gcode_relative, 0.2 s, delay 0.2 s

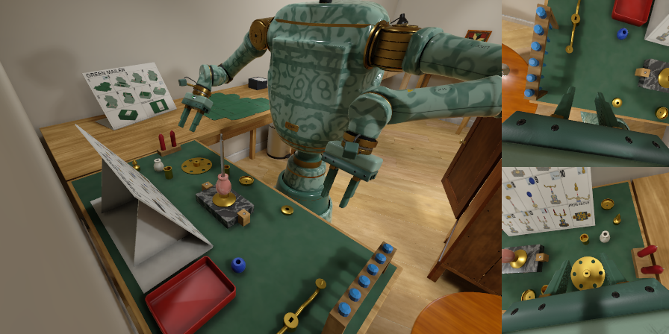R 415 -287 174, 62 10 -78, 14 -99 -2, 55. L 381 312 185, 27 -2 -96, -1 -100 2, 38. Base. Camera 830 487 546, -59 -60 -54, -73 69 3

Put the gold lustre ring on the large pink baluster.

T1 G91 G1 X-15.8 Y3.1 Z-35.9 A0.5 B-2.1 C2.0 S54.7
T2 G91 G1 X-13.0 Y43.6 Z11.9 A-0.9 B4.9 C9.6 S38.0
